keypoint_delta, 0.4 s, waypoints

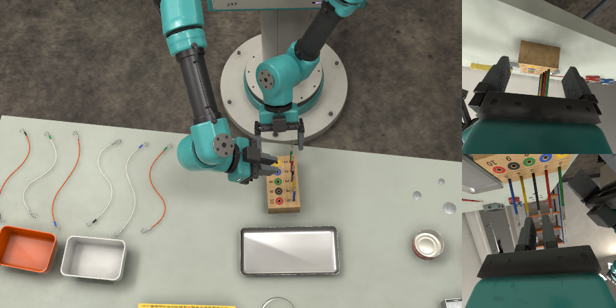R -2 1309 536, 82 57 3, -3 -1 100, 15. L 25 1394 629, 2 78 -62, 100 0 3, 94. Camera 2260, -7 92 40, 100 7 0

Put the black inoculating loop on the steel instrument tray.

R523520499 L502536472500500500500500500
